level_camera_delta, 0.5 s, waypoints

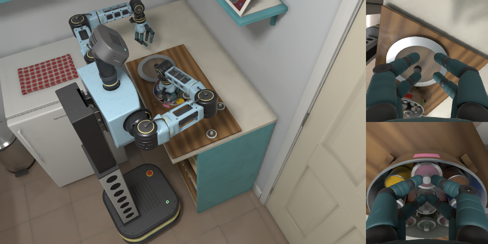R -113 1257 1066, 3 100 9, -94 0 35, 10, tips 19 -13 130, 19 13 130, -19 8 129, -19 -7 129. L -253 1187 1421, 9 99 -7, 65 0 76, 21, tips 18 18 131, 19 -19 131, -19 -18 131, -19 18 131. Base. Camera 1337, -3 81 58, 100 4 0

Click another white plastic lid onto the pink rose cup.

R503491498502500499508t500495500i500504500m500505500r500495500 L501500501499500500501t500500500i500500500m500500500r500500500 B500500500
